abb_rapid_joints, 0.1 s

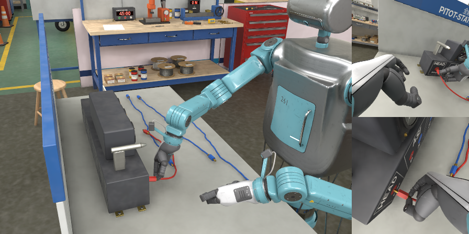R joints 66 -1 -53 53 36 -79 147, 640 8 45, 39 65 -65, 0 -71 -71, 0, tips 16 36 107, 19 55 108, 7 45 64. L joints 21 36 -11 107 60 -51 46, 540 195 116, 15 -81 -57, -98 -18 0, 24, tips 16 -19 106, 17 -74 107, 6 -44 74. Torso joints 328. Base. Camera 908 838 710, -33 -84 -44, -93 36 2
T_ROB_R: MoveAbsJ [66.0,-1.4,-53.3,53.1,35.7,-79.5,146.7], vmax, fine, tool0;
T_ROB_R: g_MoveTo 0.0;
T_ROB_R: Set_thumb [16.3,35.9,106.9];
T_ROB_R: Set_index [18.7,54.5,108.1];
T_ROB_R: Set_middle [6.6,44.7,63.7];
T_ROB_L: MoveAbsJ [21.0,36.1,-10.8,106.8,60.5,-51.2,46.1], vmax, fine, tool0;
T_ROB_L: g_MoveTo 24.3;
T_ROB_L: Set_thumb [16.0,-19.4,106.2];
T_ROB_L: Set_index [16.5,-73.9,107.3];
T_ROB_L: Set_middle [6.0,-43.6,74.3];
Set_torso [327.6];
Set_base [0.0,0.0,0.0];

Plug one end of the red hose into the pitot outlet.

T_ROB_R: MoveAbsJ [66.2,-1.4,-53.1,53.1,35.8,-79.8,146.6], vmax, fine, tool0;
T_ROB_R: Set_thumb [19.3,49.9,99.9];
T_ROB_R: Set_index [21.7,42.5,101.1];
T_ROB_R: Set_middle [6.6,44.7,62.8];
T_ROB_L: MoveAbsJ [21.0,36.1,-10.8,106.7,60.5,-51.2,46.1], vmax, fine, tool0;
T_ROB_L: g_MoveTo 24.5;
T_ROB_L: Set_index [16.3,-73.5,107.8];
T_ROB_L: Set_middle [6.0,-43.8,74.9];
